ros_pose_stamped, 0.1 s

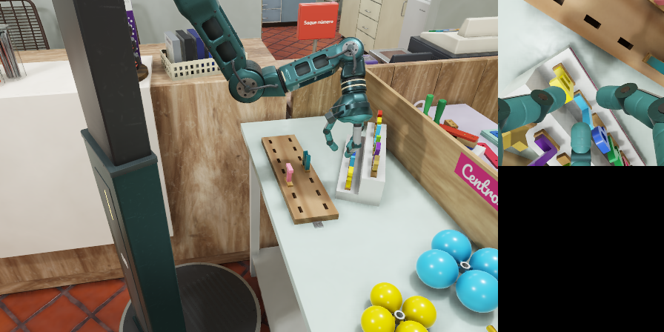R 392 -277 152, -2 3 -100, 41 91 2, 31, tips 0 -24 152, 21 12 152, -21 12 152. Base. Camera -312 -825 677, 48 67 -56, 81 -58 -1
pose: {position: {x: 0.3922, y: -0.2770, z: 0.1516}, orientation: {x: -0.211, y: -0.977, z: -0.014, w: 0.012}}
gripper: {position: 0.0309}
thumb: {thumb_x: 0.0000, thumb_y: -0.0237, thumb_z: 0.1519}
index: {index_x: 0.0206, index_y: 0.0119, index_z: 0.1522}
middle: {middle_x: -0.0206, middle_y: 0.0119, middle_z: 0.1524}
base: {forward: 0.0000, left: 0.0000, turn_left: 0.000}

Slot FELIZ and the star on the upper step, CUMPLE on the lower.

pose: {position: {x: 0.3739, y: -0.2522, z: 0.1648}, orientation: {x: -0.210, y: -0.977, z: -0.015, w: 0.014}}
gripper: {position: 0.0313}
thumb: {thumb_x: 0.0000, thumb_y: -0.0240, thumb_z: 0.1523}
index: {index_x: 0.0206, index_y: 0.0120, index_z: 0.1522}
middle: {middle_x: -0.0210, middle_y: 0.0120, middle_z: 0.1523}
